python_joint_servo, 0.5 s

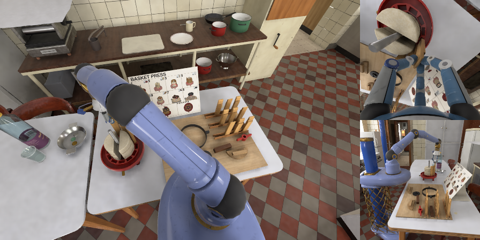R joints -47 49 -18 64 16 72 32, 509 357 235, -7 -1 -100, 100 -5 -7, 5, tips 0 -14 147, 7 5 144, -7 5 144. Torso joints 577. Base. Head -13 54. Camera 11 135 832, 57 -13 -81, -22 -97 0
arm.servo_j([-0.816, 0.859, -0.306, 1.120, 0.276, 1.257, 0.559])
arm.gripper.move(0.005)
arm.move_thumb(0.000, -0.014, 0.147)
arm.move_index(0.007, 0.005, 0.144)
arm.move_middle(-0.007, 0.005, 0.144)
torso.move(0.577)
base.move(0.000, 0.000, 0.000)
head.move(-0.225, 0.948)

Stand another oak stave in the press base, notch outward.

arm.servo_j([-0.817, 0.865, -0.302, 1.141, 0.277, 1.228, 0.556])
arm.gripper.move(0.000)
arm.move_thumb(0.000, 0.005, 0.137)
arm.move_index(0.004, -0.007, 0.139)
arm.move_middle(-0.004, -0.007, 0.139)
